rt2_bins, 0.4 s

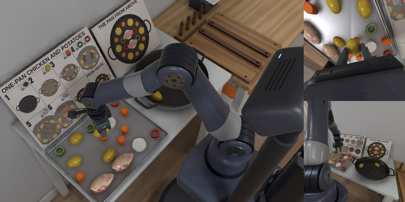R 477 232 958, 0 1 -100, 94 -33 0, 40. Base. Camera -68 578 2072, 36 -42 -83, -75 -66 1

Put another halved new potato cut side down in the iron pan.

0 106 53 130 129 128 116 167 128 128 128
